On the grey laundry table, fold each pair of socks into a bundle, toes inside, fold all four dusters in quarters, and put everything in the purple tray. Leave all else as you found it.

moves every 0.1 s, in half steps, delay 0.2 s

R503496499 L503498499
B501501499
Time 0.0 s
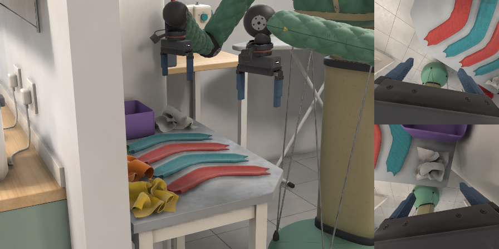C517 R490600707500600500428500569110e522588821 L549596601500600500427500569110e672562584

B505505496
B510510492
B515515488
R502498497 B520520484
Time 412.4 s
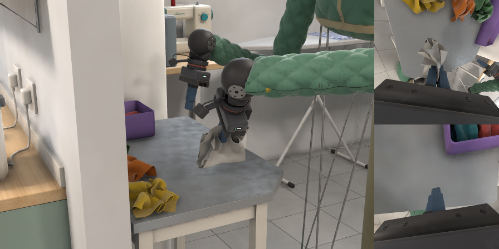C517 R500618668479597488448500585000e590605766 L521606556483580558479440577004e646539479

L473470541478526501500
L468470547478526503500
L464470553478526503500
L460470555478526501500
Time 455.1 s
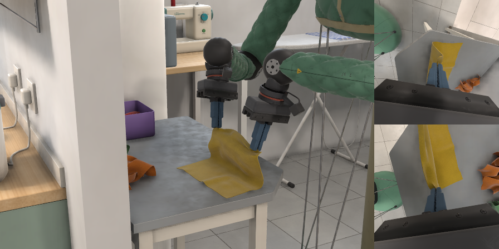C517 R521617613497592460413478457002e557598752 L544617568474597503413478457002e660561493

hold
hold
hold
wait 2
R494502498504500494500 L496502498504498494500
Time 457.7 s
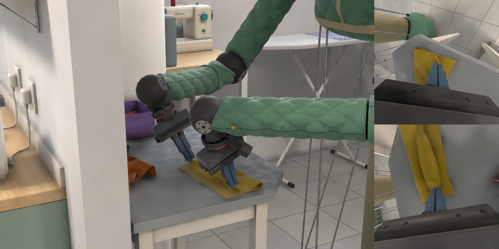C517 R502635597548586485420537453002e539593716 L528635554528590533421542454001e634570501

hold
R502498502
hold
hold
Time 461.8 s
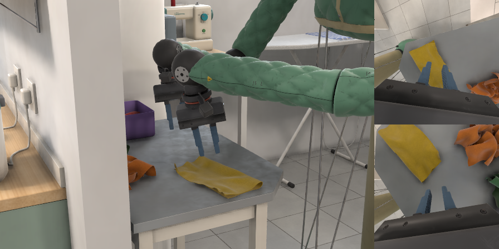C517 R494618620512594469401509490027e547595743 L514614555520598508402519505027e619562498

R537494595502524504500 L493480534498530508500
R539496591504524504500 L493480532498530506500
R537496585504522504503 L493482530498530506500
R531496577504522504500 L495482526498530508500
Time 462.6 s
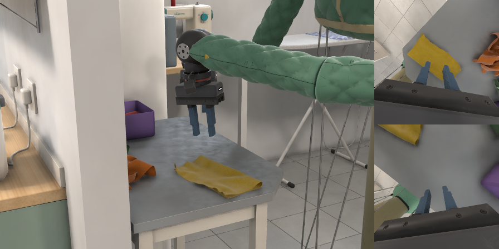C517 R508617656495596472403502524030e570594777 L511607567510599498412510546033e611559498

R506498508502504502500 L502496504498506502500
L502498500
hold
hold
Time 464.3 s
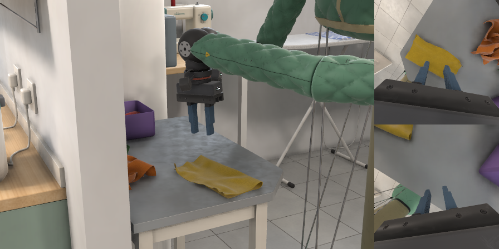C517 R510617660491596474405500532030e575594781 L510607570507600496419508558036e608559499

L486528558502512502500e465518533
L486530558500512502500
L486530556500512502500
L488532552502512502500
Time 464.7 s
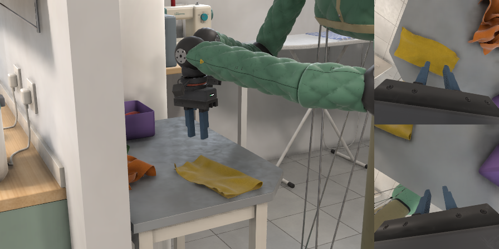C517 R510617660491596474405500532030e575594781 L507614582506600496425507566033e602563505

L490532548502512502500
L493532542502514502500
L493532534502512502500
L497534526500508502500
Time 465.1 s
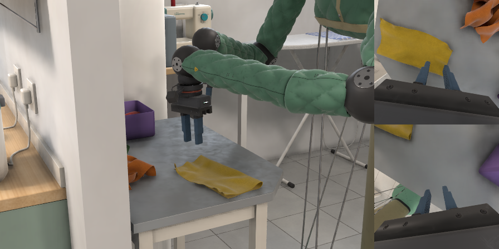C517 R510617660491596474405500532030e575593781 L504621594504600496431506572033e596568513

L499536518500506502500
L500532512500506500500
L500526510
L502514506500502500500
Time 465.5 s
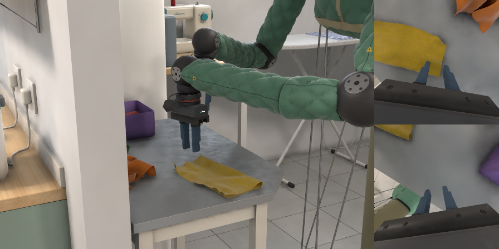C517 R510617660491596474405500532030e575593781 L503629599503600496436505577033e595571517

hold
hold
hold
hold
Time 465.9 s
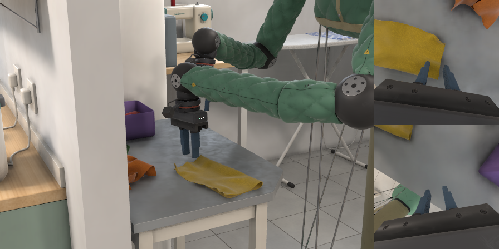C517 R510617660491596474405500532030e575593781 L502633601504600496438505578033e594572519

hold
L500498498
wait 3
L502508500500498500500
L502518500500496500500
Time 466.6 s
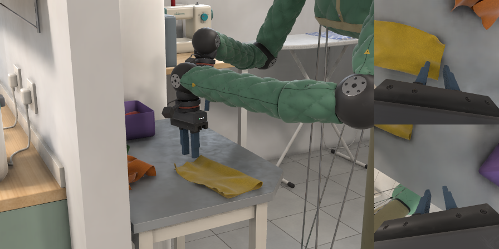C517 R510617660491596474405500532030e575593781 L502633601504600496438505578033e594572519

L502524502500496500500e496506508
L500522500500496502500
L500518500
L502512500
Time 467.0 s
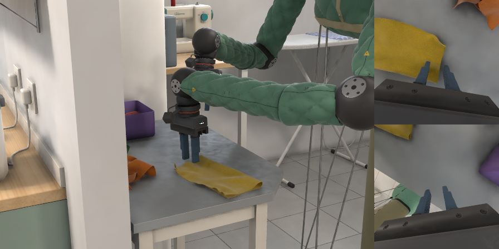C517 R510617660491596474405500532030e575594781 L502638601504600496436505577033e594573520

L502508500
R502498500 L502506500
hold
hold
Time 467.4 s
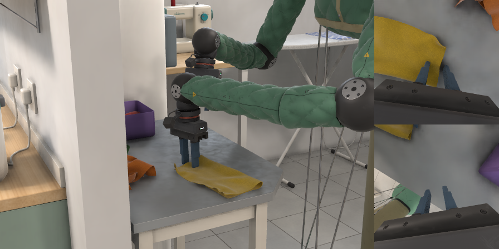C517 R510617660491596474405500532030e575594781 L502640601503600496435505576033e595574520

hold
L504502498500500498493
hold
L506502496498500500494
L508502494498500500500
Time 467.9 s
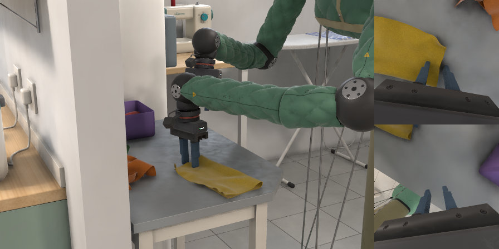C517 R510617660491596474405500532030e575594781 L502640601503600496435505576033e595574520

L508502494498500498490
L508502492498500498490
L508504492498500498497
L508504492
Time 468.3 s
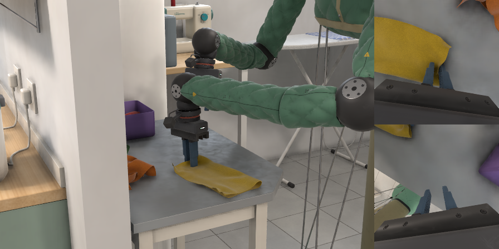C517 R510617660491596474405500532030e575594781 L503640600504600495436507576012e595574520

L508504492498500498497
L508504492
L508504494498500498500
L508504494
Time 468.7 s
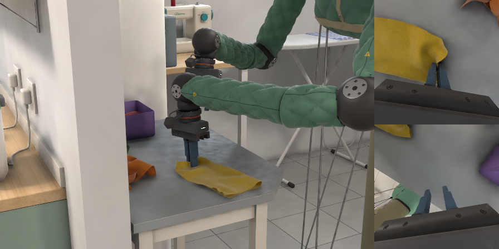C517 R510617660491596474405500532030e575594781 L504640599505600493436509576005e595574520

L506504496498500498500
hold
hold
hold
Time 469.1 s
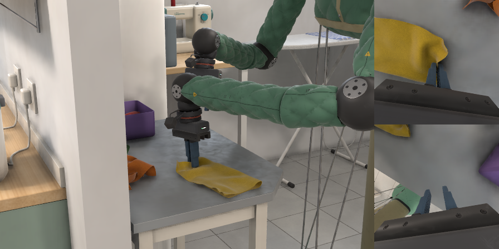C517 R510617660491596474405500532030e575594781 L504640598506599492436510576005e595574520

L506498496
L506490494
L506482492498500498500
L508474492498500498495
L510470488
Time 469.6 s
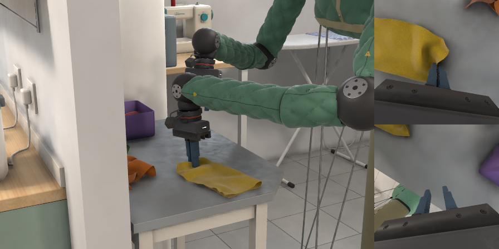C517 R510617660491596474405500532030e575594781 L505640598507599492436511576003e595574519

L511466484500502500500
L513462480
L517462477500502502500e507478474
L519462475
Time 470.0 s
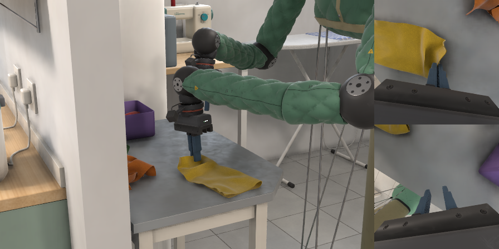C517 R510617660491596474405500532030e575594781 L506635596508599491436512576002e596571516

L519464477502502500500
L515470480502504500500
L512476486
L508486492
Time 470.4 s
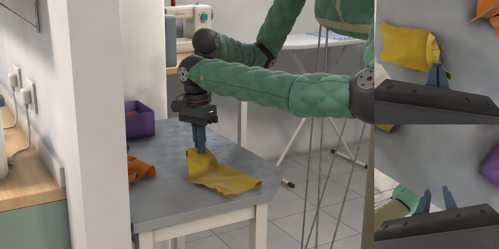C517 R510617660491596474405500532030e575593781 L509627591506599491437511577002e599567510

hold
hold
hold
hold
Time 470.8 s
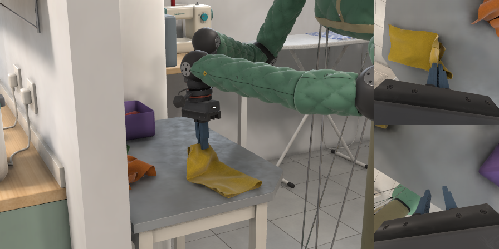C517 R510617660491596474405500532030e575594781 L511623588506599492438510578002e601565508

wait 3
L506490494504502502500
L510484486508504506500
L517480479510504508500
L519478475510504506500
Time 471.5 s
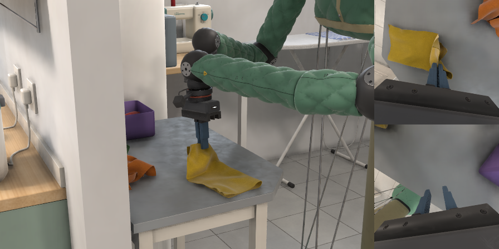C517 R510617660491596474405500532030e575594781 L511623588506600493439509578002e602565507

L519478473510504506500
L519480473510502506500
L521484473508502506500
L521488473510504506500
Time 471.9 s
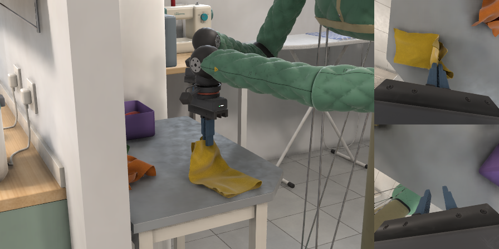C517 R510617660491596474405500532030e575593781 L514619583500600500441500581002e610562501

L521498475512504508500
L521508473512504508500
L523518471512506510500
L521520473514506510500
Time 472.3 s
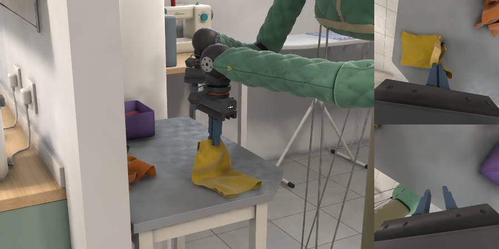C517 R510617660491596474405500532030e575594781 L519617577495600508443491581002e620558494

L519520477514504508500e541482479
L515514482512504508500
L508508492
hold
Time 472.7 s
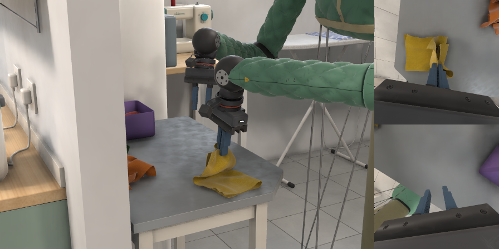C517 R510617660491596474405500532030e575594781 L523621571489598517447480582002e631554489

hold
L500496502502500500500
hold
hold
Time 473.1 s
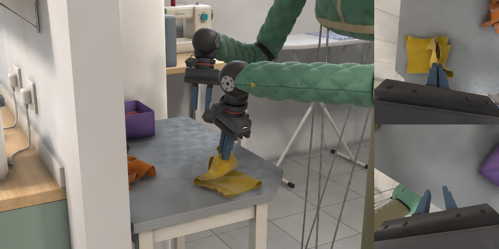C517 R510617660491596474405500532030e575594781 L524623569487597520448476582002e634552488

hold
hold
L502498504
L502498506
hold
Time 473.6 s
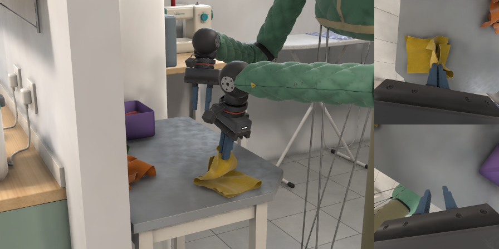C517 R510617660491596474405500532030e575594781 L524623569487597521448475582002e634552488

hold
hold
L506502496506500504500
L510508488512502508500
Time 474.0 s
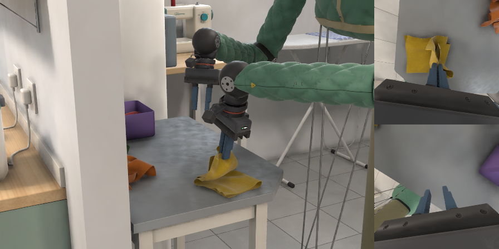C517 R510617660491596474405500532030e575594781 L524623570487597521448475582002e634553488

L515510480516502511500
L515512479516500511500
L517516479516500511500
L515514478516502511500
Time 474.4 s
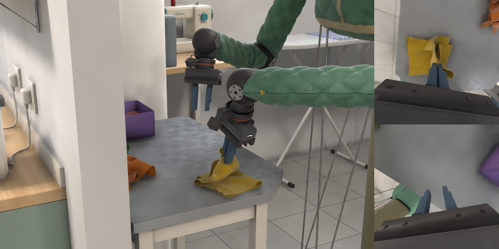C517 R510617660491596474405500532030e575594781 L526625567482594529450466580002e640550486

L515514482516502511500
L515516484514502508500
L512518486514502508500
L512516486514502508500
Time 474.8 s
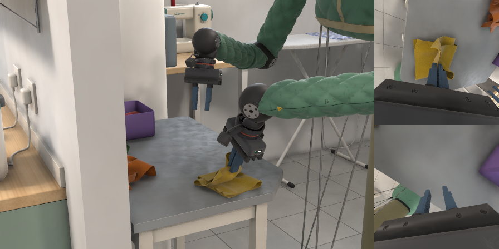C517 R510617660491596474405500532030e575594781 L529629562476588540454453576002e649547483

L510514488514502508500
L508510492514500508500
hold
L502500500502500502500
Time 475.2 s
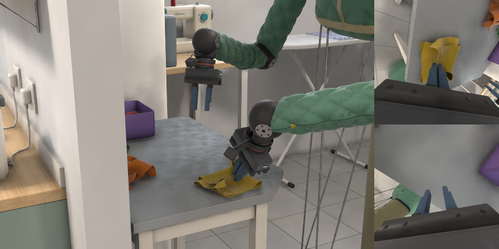C517 R510617660491596474405500532030e575594781 L531633559472582549458443571002e654545483

hold
hold
L502500500500500500510
L504502500500500500516
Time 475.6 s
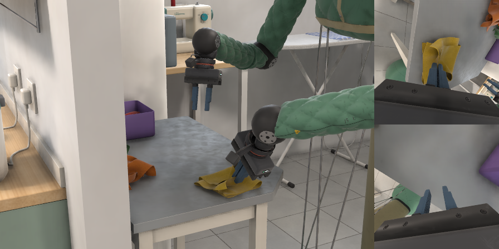C517 R510617660491596474405500532030e575594781 L531634558470581551459441570002e656545483

L506504498
L506502496
L508498492
L510496488
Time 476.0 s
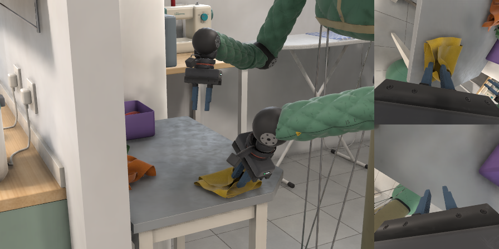C517 R510617660491596474405500532030e575594781 L532635558470581551459441570018e656545483

L512492486
L513488484
L510486486500500500503
L508486490498500500505
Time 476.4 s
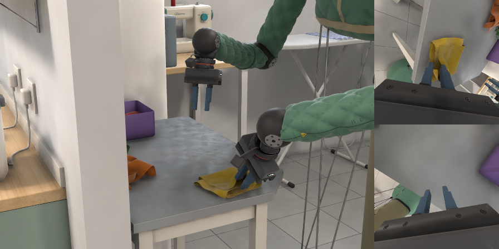C517 R510617660491596474405500532030e575594781 L534634555470581551459441569018e658543482

L504480496490502496500
L500472502482502489504
L496462506478502487500
L496460506478502487503
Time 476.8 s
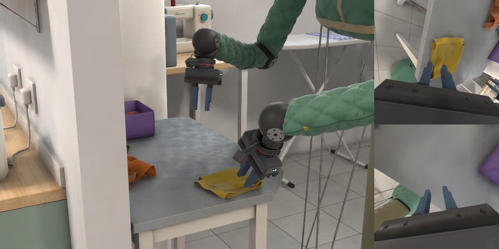C517 R510617660491596474405500532030e575594781 L535631553472584548458445572027e659539480

L494462504478502487500
L496470502478500489500
L498480502486500494500
hold
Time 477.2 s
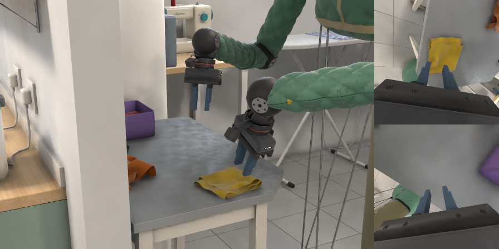C517 R510617660491596474405500532030e575594781 L534624553480591536455459580030e653539479

L502496502
hold
L500498504498500498505
L494502514492498496500
L487504526486496492509
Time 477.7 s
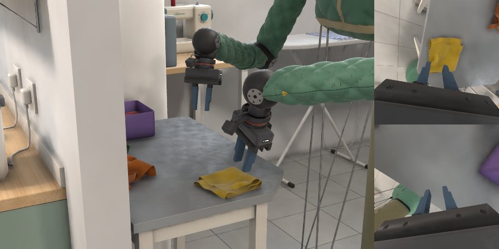C517 R510617660491596474405500532030e575594781 L534622553483594530454465582030e651539479

L481506537482496489500
L477510541482496489504e435544528
L477512539482496489500
L479512537482496489505
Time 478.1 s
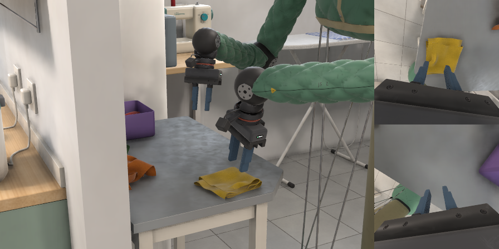C517 R510617660491596474405500532030e575594781 L531624558488597522451475583039e644545483

L483514531482494491500
L487516526484496491500
L491522518488498494500
L496530510492498496500
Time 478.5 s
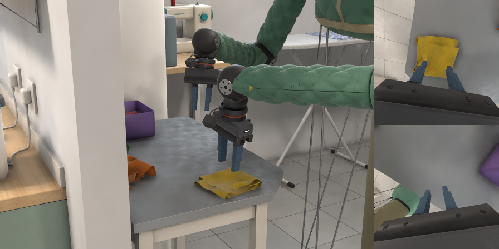C517 R510617660491596474405500532030e575594781 L526627565494599509446489584048e632553489

L498538506494500498500
L498540506496500498500
L500536504496500498500
L500524504496500498500
